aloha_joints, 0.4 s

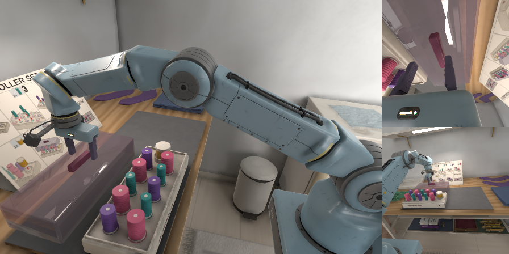R joints 0 62 -5 46 -21 85 65, 757 -24 134, 0 0 -100, 100 -5 0, 59. Torso joints 526. Base. Camera 364 413 523, 13 -86 -50, -98 -19 7
[0.007, 1.091, -0.079, 0.798, -0.358, 1.487, 1.126, 0.81, 0.526, 0.000, 0.000, 0.000]

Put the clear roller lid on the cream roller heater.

[0.009, 1.111, -0.073, 0.850, -0.327, 1.394, 1.158, 0.49, 0.526, 0.000, 0.000, 0.000]
